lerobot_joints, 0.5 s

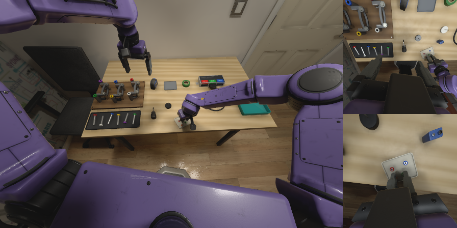R joints 113 12 47 104 83 51 -138, 458 -19 47, 15 9 -99, 49 -87 0, 21. L joints 153 16 19 89 0 -83 43, 533 223 312, 0 0 -100, 0 -100 0, 94. Torso joints 735. Camera 118 10 655, 51 8 -85, 15 -99 0
{"right_j1.pos": 112.6, "right_j2.pos": 12.0, "right_j3.pos": 47.1, "right_j4.pos": 104.5, "right_j5.pos": 83.0, "right_j6.pos": 50.7, "right_j7.pos": -137.6, "right_grip.pos": 22, "left_j1.pos": 153.1, "left_j2.pos": 15.9, "left_j3.pos": 18.7, "left_j4.pos": 89.2, "left_j5.pos": 0.4, "left_j6.pos": -83.2, "left_j7.pos": 42.8, "left_grip.pos": 100, "t1.pos": 734.8}

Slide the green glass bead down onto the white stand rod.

{"right_j1.pos": 112.2, "right_j2.pos": 12.2, "right_j3.pos": 46.5, "right_j4.pos": 103.6, "right_j5.pos": 82.5, "right_j6.pos": 50.9, "right_j7.pos": -134.4, "right_grip.pos": 22, "left_j1.pos": 153.0, "left_j2.pos": 15.9, "left_j3.pos": 18.7, "left_j4.pos": 89.1, "left_j5.pos": 0.4, "left_j6.pos": -83.2, "left_j7.pos": 42.8, "left_grip.pos": 100, "t1.pos": 734.9}
